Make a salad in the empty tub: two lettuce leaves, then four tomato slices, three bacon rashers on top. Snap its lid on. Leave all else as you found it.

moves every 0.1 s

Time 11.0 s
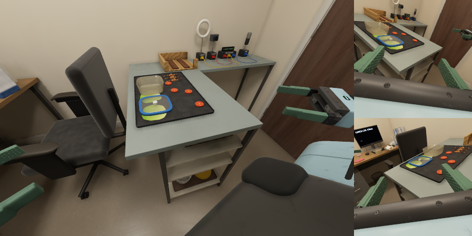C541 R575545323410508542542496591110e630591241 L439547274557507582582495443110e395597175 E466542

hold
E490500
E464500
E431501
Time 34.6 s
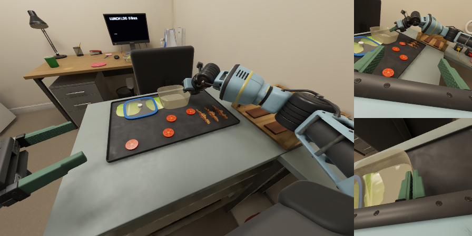C541 R512581402464566566593517534003e589552315 L450548290573508568569491428110e387597201 E478541

L501504526494499496500
L503505531492498496500e502494525
L506507535491498497500e501490528
L509508538490498498500e502488532
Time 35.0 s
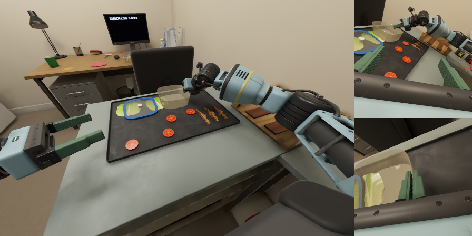C541 R512581402464566566593517534003e589552315 L452551304572512568569479431110e388595212 E478541

R500500500 L511510542489498499500e504487536
L514512544488497500500e505483537
L516513545488496501500e506479538
L517514545488495503500e507476538
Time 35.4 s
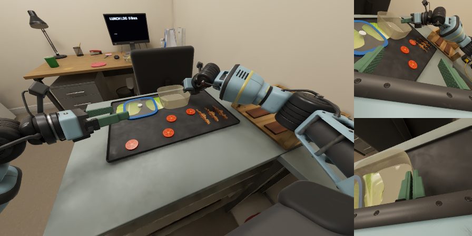C541 R512581402464566566593517534003e589552315 L459556323569525568572468439110e390588228 E478541

L517516545488494505500e509472538
L515516544489493508500e510469536
L511516542490492510500e510466534
L507515540492491511500e510465531
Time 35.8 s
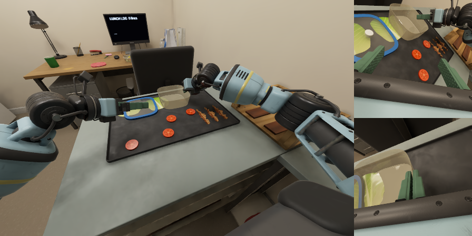C541 R512581402464566566593517534003e589552315 L464563342557544569582469452110e394574244 E478541

L501512538493489511500e511464527
L496508535495488512500e512464524
L491504532497488512500e512465520
L487501529498488512500e512467517
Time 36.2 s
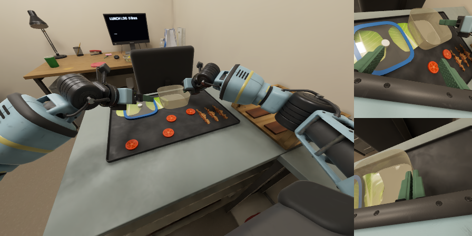C541 R512581402464566566593517534003e589552315 L462567357536557574593481469110e400559255 E478541

L484497526500489511500e511469514
L483495522501490510500e510473511
L484492518502491509500e509478508
L487492514502492507500e508480507
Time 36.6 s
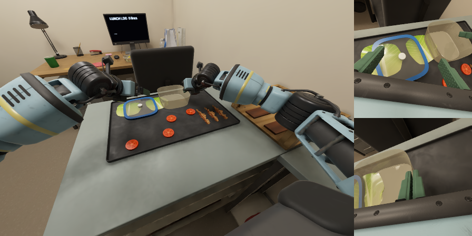C541 R512581402464566566593517534003e589552315 L455565366516560579598496483110e404548260 E478541

L489493510501494505500e506484505
L492495506501496503500
L497498503
L499500501500500501500
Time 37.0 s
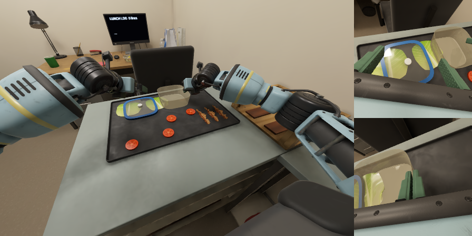C541 R512581402464566566593517534003e589552315 L453563369510559580599500488110e406543261 E478541

L500500500
hold
L501500500500500500460
L501508504500500500460
L501521511500500500460
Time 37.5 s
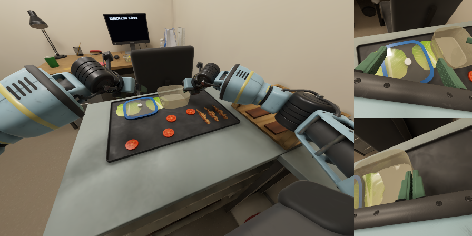C541 R512581402464566566593517534003e589552315 L453564369510559580599500488093e406544261 E478541

L501532517500500500460
L502535518500500500465
L502532513
L501526507
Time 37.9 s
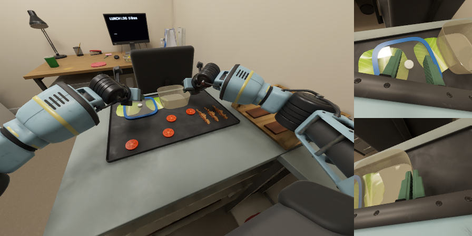C541 R512581402464566566593517534003e589552315 L454576376510560580599500487044e412551264 E478541

L500517503
L500507501
hold
hold
hold
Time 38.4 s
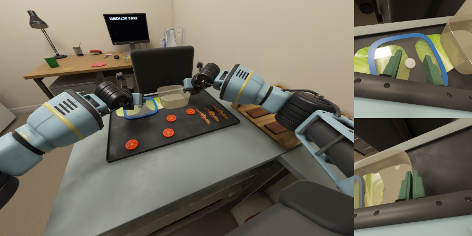C541 R512581402464566566593517534003e589552315 L454582377510559580599500487044e413553264 E478541

hold
L500501501
L499503502500499499500
L499505502
L499505501
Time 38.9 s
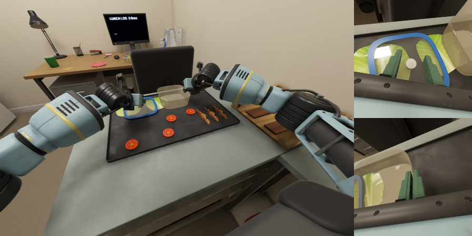C541 R512581402464566566593517534003e589552315 L453584378510559580599499488044e414554264 E478541

L500506500
L501506500
L500505500
L500505500
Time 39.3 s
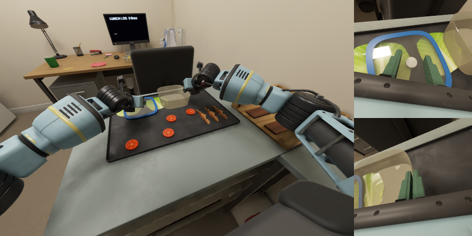C541 R512581402464566566593517534003e589552315 L453586378510559580599499488044e414555264 E478541

L500505500
L500505500
L500505500
L500506500
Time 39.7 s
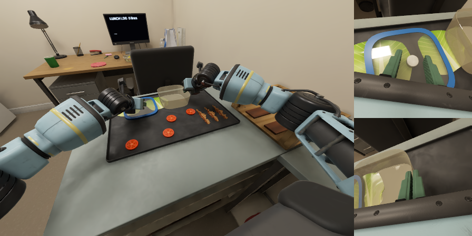C541 R512581402464566566593517534003e589552315 L453588378510559580599499488044e414556264 E478541

L500505500
L500506500
L500500500
hold
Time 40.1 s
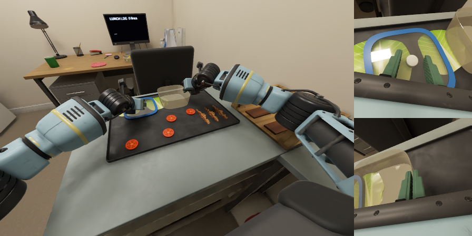C541 R512581402464566566593517534003e589552316 L453588378510559580599500488044e414556264 E478541

hold
hold
hold
hold
L500500500
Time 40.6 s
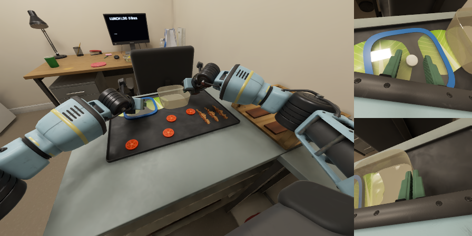C541 R512581402464566566593517534003e589552315 L453588378510559580599499488044e414556264 E478541

L500499500500500500470
hold
hold
hold
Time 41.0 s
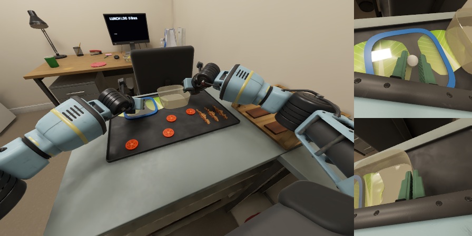C541 R512581402464566566593517534003e589552315 L453588378510559580599499488022e414556264 E478541

hold
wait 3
L500502500
L500504500
L500507500
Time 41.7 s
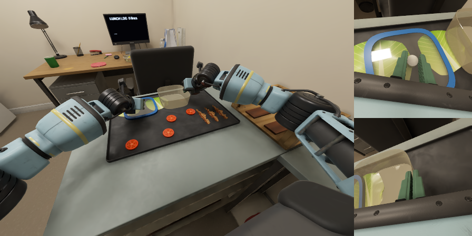C541 R512581402464566566593517534003e589552316 L453588378510559580599499488022e414556264 E478541

L500510499
L500513499
L500516499
L502518498
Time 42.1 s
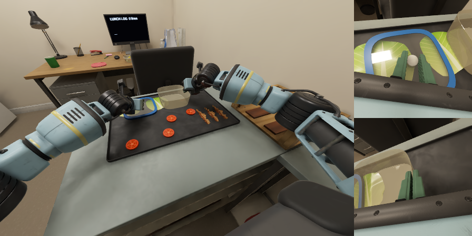C541 R512581402464566566593516534003e589552316 L452588379509557582599500489022e414557264 E478541

L504519498
hold
L505520499
hold
hold
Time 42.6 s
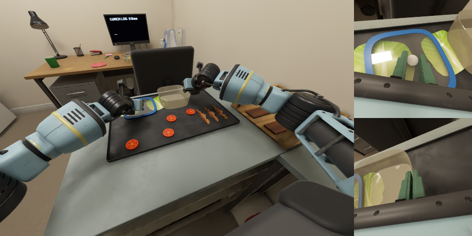C541 R512581402464566566593516534003e589552316 L452589379509556582599500489022e414558264 E478541

R508497505
R517492508 L505521498
R523488510
R525488511
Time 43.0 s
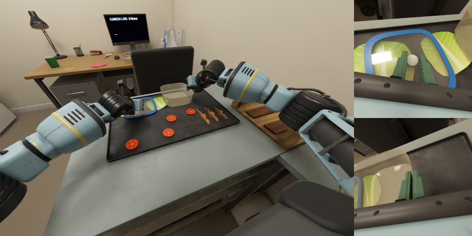C541 R516578404464566566592517534003e592551315 L452589379509556582599500489022e414558264 E478541

R525488511
R523489511
R523489511
R518491508
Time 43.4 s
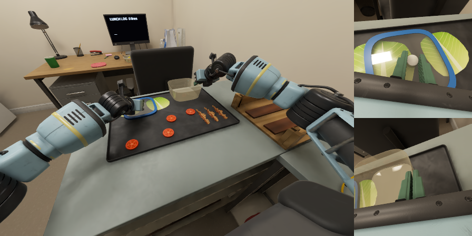C541 R527572408464566566593516534003e596548314 L452589379509556583599500489022e414558264 E478541

R517492508
R514493507
R508496505
hold
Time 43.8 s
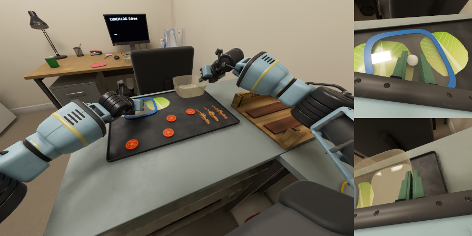C541 R533569410464566566593516534003e597547314 L453589379509556582599500489022e414558264 E478541

hold
L502522499
hold
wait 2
L502522498
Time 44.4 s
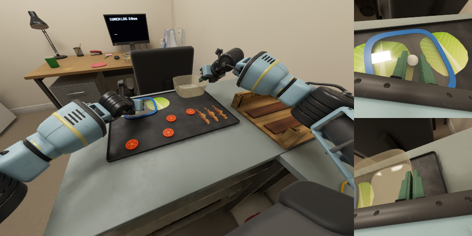C541 R533569410464566566593516534003e597547314 L453589379510556583599500488022e414558264 E478541

R500503502
R499504503
R499503504
R499502503
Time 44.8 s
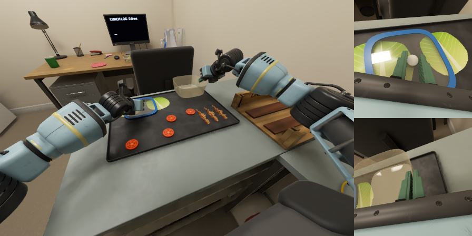C541 R533569411464566566593516534003e597547314 L453589379510556583599500488022e414558264 E478541

hold
hold
hold
Re502491500
Re503486499
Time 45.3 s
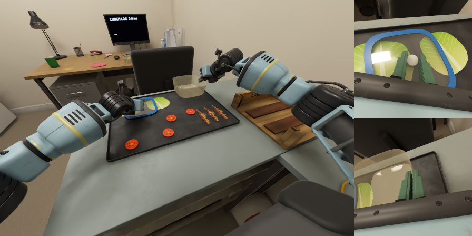C541 R533569411464566566593516534003e597546314 L453588379510556583599500488022e414558264 E478541

Re503485499
Re503485498
Re501486500
R500500502e501486499
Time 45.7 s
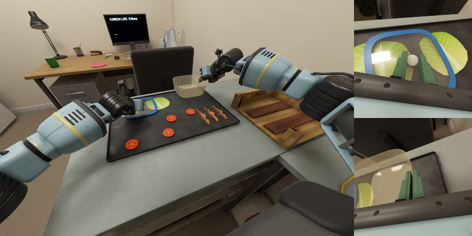C541 R533569411464566566593516534003e598539313 L453588379510556583599500488022e414558264 E478541

Re501487498
hold
hold
hold
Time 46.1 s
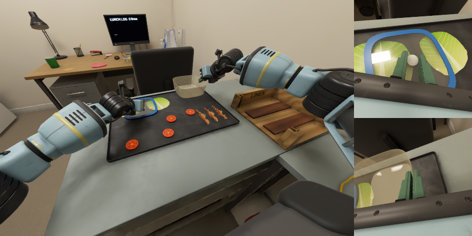C541 R533570411464566566593517534003e598537313 L453589379510556583599500488022e414558264 E478541

hold
hold
R489509499 L500500499495499500500
R479518497 L498478498494498500500
R483525497500499500500 L494457496497497500500
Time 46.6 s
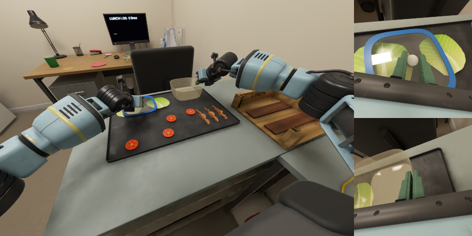C541 R528574409464566565593516534003e597537313 L453583377508560580600499490022e414555264 E478541

R493525497500498501500 L489450490499496500500
R499520498 L480458482499495500500
R500511500 L473468475499496500500
R500505500 L467479469499496500500
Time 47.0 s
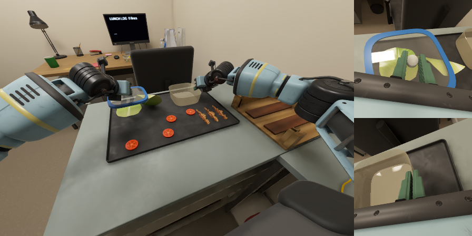C541 R527582409462566565592517536003e596541314 L443566369503561580600500497022e405547260 E478541

R500503500500500500537 L464488466499496500500
R500502500e499497500 L463496464499496500500e462498471
L463499464499496500500e464498468
L462500463499496500500e467500467
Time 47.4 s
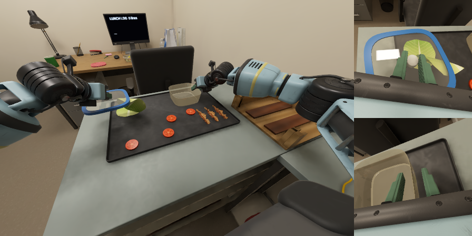C541 R527582409462566565592517536040e596540314 L427563353498561579600500503022e389545248 E478541

L463500464499496500500e469501464
L464501465499496500500
L467499468499495500500
L473500473499496500500
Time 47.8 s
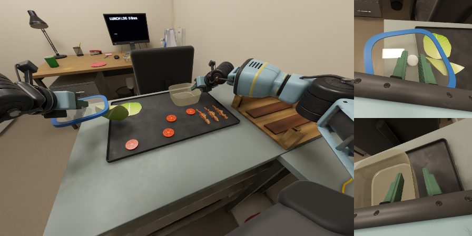C541 R527582409462566565592517536040e596540314 L412562339493562578600500510022e378545233 E478541

L480500481499497500500
L489500490
hold
L500501500
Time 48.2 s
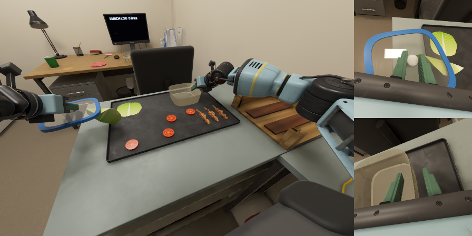C541 R527582409462566565592517536040e596540314 L408562335491563577599500511022e374545227 E478541

hold
hold
hold
R500500499
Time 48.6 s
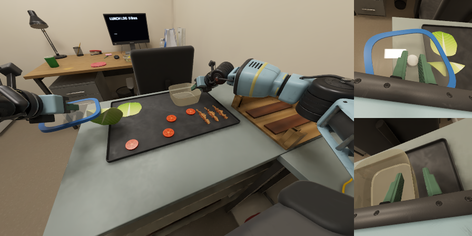C541 R527582409462566565592517536040e596540314 L408563335491563577599500511022e375546227 E478541

R500499498
hold
hold
R500500500
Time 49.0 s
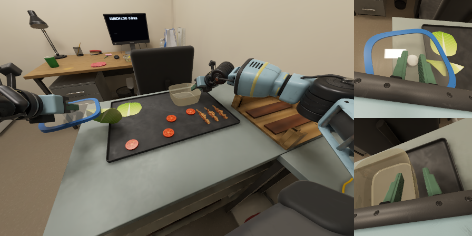C541 R527581409463566565592517536040e596540313 L408563335491563577599500511022e374546227 E478541

hold
hold
hold
hold
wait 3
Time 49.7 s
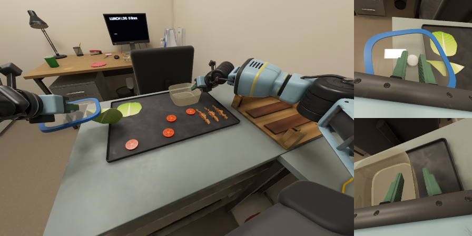C541 R527581409462566565592517536040e596540313 L408563335491563577599500511022e375546227 E478541

L506498512500504500500
L513497525501508500500
L521497536501511500500e516498526
L526498541501513500500e520495530
